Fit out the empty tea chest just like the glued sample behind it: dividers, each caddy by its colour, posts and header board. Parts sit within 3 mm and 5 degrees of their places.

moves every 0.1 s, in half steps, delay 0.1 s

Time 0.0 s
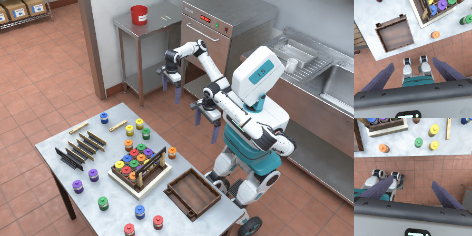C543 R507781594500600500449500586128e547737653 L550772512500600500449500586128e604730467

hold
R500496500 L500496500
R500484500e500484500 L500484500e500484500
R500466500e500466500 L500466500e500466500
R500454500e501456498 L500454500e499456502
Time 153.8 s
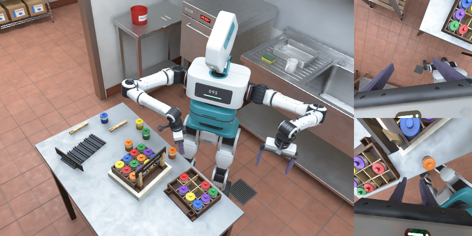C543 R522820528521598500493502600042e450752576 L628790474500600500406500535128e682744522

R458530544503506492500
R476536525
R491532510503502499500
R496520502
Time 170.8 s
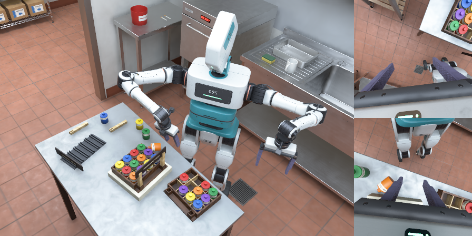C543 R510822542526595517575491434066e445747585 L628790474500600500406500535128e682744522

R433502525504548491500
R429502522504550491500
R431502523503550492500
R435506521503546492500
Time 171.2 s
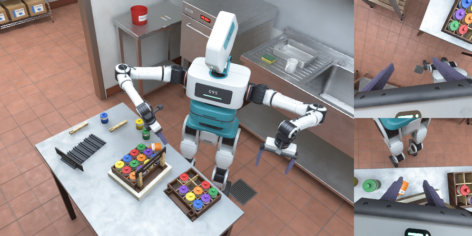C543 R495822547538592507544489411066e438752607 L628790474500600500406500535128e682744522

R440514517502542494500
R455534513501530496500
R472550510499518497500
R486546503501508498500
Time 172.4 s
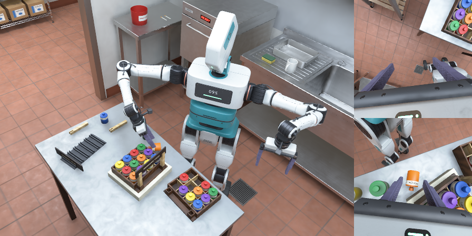C543 R483835551544590496515488402066e438758625 L628790474500600500406500535128e682744522

R514530497
R514530497e498500489
R513528499e497500486
R511526498499500502500e498500489
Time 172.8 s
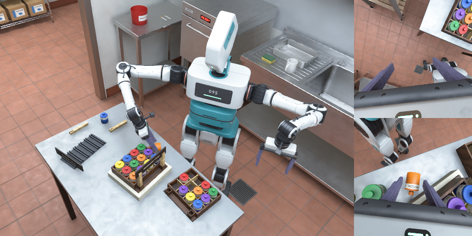C543 R487841550544590496515488402066e438759623 L628790474500600500406500535128e682744522

R510522500499500502460e500502490
R507512500500500500460
R503504499500500500460
R500500500
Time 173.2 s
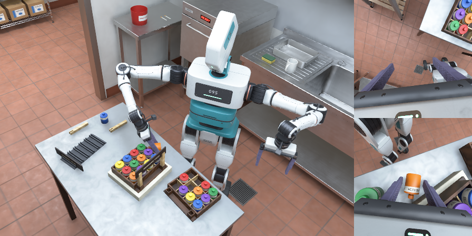C543 R488845550543590496515488402065e438759621 L628790474500600500406500535128e682744522

R500498500500500500460
R500498500500500500490
R500500500500500500490
R500500500500500500490
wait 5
R498484499
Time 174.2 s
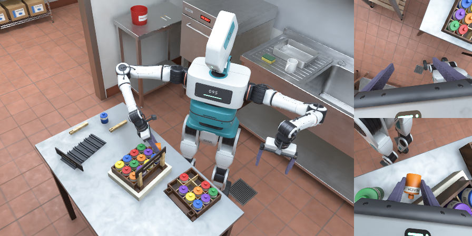C543 R488845550543590496515488402047e438759620 L628790474500600500406500535128e682744522

R498464499
R500440500
R501424503500498500500
R491426506498492506500
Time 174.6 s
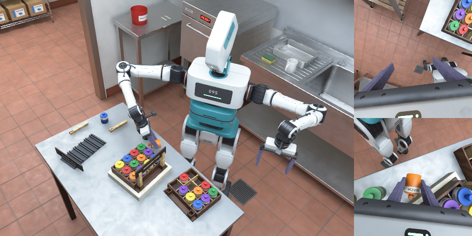C543 R488836550543590495515488402047e438758623 L628790474500600500406500535128e682744522

R481440511498482513500
R470466516498470521500
R462490520495462525500
R458502522491458528500
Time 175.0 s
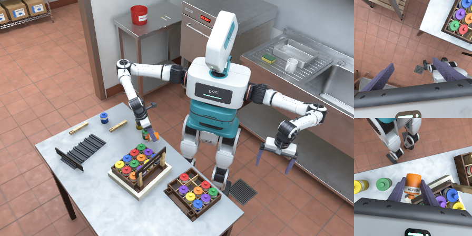C543 R483825553532595500533489406047e438756624 L628790474500600500406500535128e682744522

R458506520488458528500
R457506517487458527500
R457506517485458526500
R458504515482458524500
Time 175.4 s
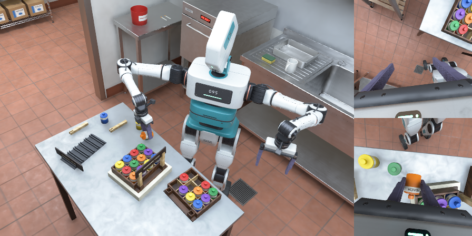C543 R474826557512599497563490423047e438756628 L628790474500600500406500535128e682744522

R461504512480458523500
R461504508478458522500
R463504504478458519500
R464504500476458515500e532528575
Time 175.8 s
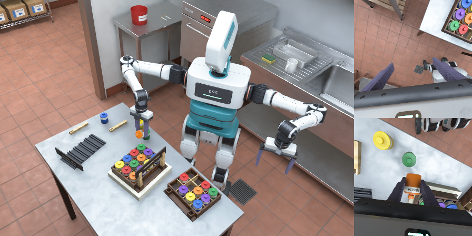C543 R465827559498599483585493448047e441759640 L628790474500600500406500535128e682744522

R466502496474458514500
R470500491471458511500
R471502490472458510500
R471502485471456507500
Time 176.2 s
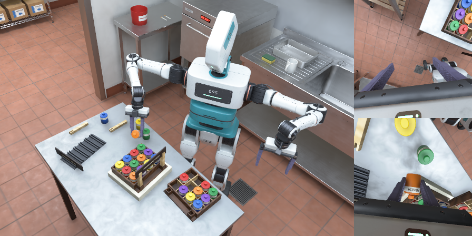C543 R458828558498593463598494479047e448765656 L628790474500600500406500535128e682744522

R472502484471456504500
R473500479468456500500e528522531
R475498476468456500500
R476498474469456499500
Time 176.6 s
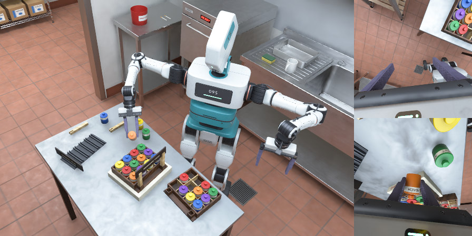C543 R452828554512582444599495513047e456769666 L628790474500600500406500535128e682744522

R477500473470456494500
R479498471470456491500
R480498472471456490500
R482498476472454488500e452478429
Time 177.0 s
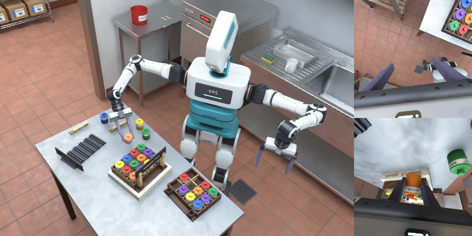C543 R447828548536567435589496545047e453771662 L628790474500600500406500535128e682744522

R481498478473454487500e443450406
R480504479477458484500e441434376
R479514481478464485500e449438347
R483534482483474489500e471478357 Le500500500
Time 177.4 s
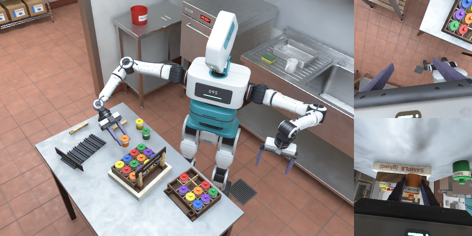C543 R443829544564549441569498572047e441762641 L628790474500600500406500535128e682744522

R488552485489484495500e489524391
R497554493e495538439
R499540497498500499500e500532476
R500522500
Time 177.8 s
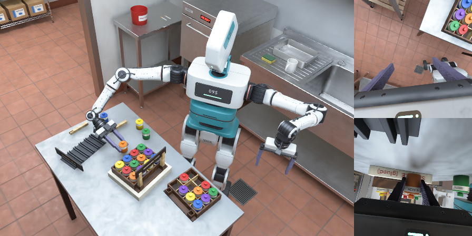C543 R441839542572542445560500580047e438763617 L628790474500600500406500535128e683744522

hold
hold
hold
R500508500
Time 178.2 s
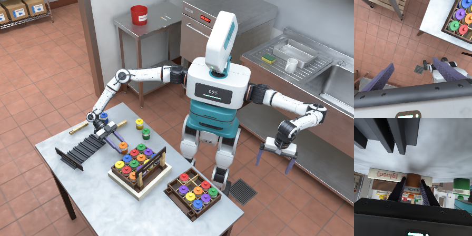C543 R441841542572542445561500579047e438765617 L628790474500600500406500535128e682744522

R501514498500498500500
R501516498
R502514501500500500519e501512498
Re501506506
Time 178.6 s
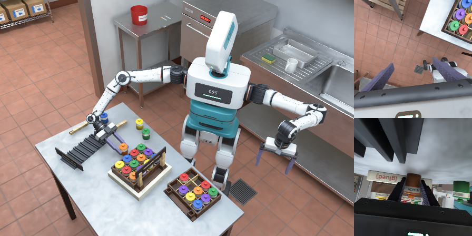C543 R441844542572542445560500580047e438767615 L628790474500600500406500535128e682744522

R499502502
hold
hold
hold
hold
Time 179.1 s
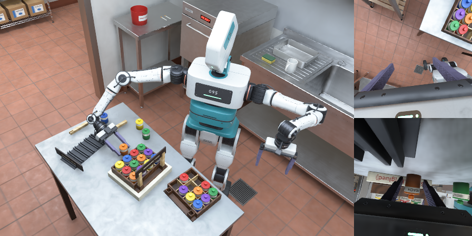C543 R441844542572542445560500580066e438768615 L628790474500600500406500535128e682744522

hold
R500484500
R500466500e499492531
R500446500e500486546
R500434500500500500476e500482546
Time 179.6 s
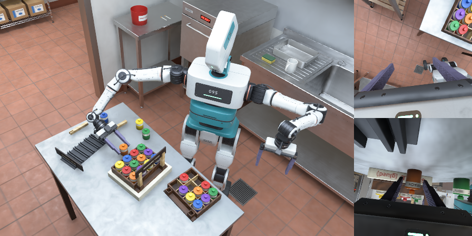C543 R442839542572542445561500580066e438766618 L628790474500600500406500535128e682744522

R500438500502500501500e500480536
R500454500502498504500
R503476499508492513500
R503494502518488524500
